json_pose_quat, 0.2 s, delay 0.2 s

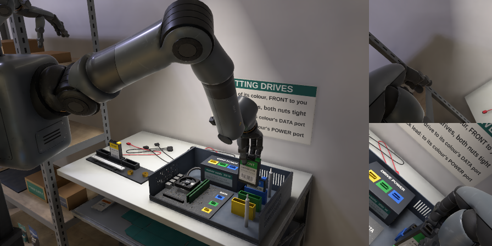R 421 -559 186, 0 0 -100, 98 -22 0, 9, tips 17 31 123, 24 58 125, 6 56 125, -13 54 120. L 485 187 565, 26 0 -97, -95 20 -26, 96, tips 17 13 122, 29 -106 123, 6 -107 125, -18 -107 121. Base. Camera -485 -655 636, 89 30 -34, 31 -95 -3
{"right": {"position": [0.421, -0.559, 0.186], "rotation": [0.000, 0.780, 0.626, 0.001], "gripper": 0.009, "thumb": [0.017, 0.031, 0.123], "index": [0.024, 0.058, 0.125], "middle": [0.006, 0.056, 0.125], "ring": [-0.013, 0.054, 0.120]}, "left": {"position": [0.485, 0.187, 0.565], "rotation": [0.101, -0.627, 0.768, -0.084], "gripper": 0.096, "thumb": [0.017, 0.013, 0.122], "index": [0.029, -0.106, 0.123], "middle": [0.006, -0.107, 0.125], "ring": [-0.018, -0.107, 0.121]}, "base": [0.000, 0.000, 0.000]}

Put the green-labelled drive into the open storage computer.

{"right": {"position": [0.421, -0.564, 0.154], "rotation": [0.004, 0.777, 0.629, -0.001], "gripper": 0.000, "thumb": [0.020, 0.062, 0.111], "index": [0.023, 0.041, 0.118], "middle": [0.006, 0.045, 0.119], "ring": [-0.013, 0.051, 0.119]}, "left": {"rotation": [0.102, -0.627, 0.768, -0.083]}}
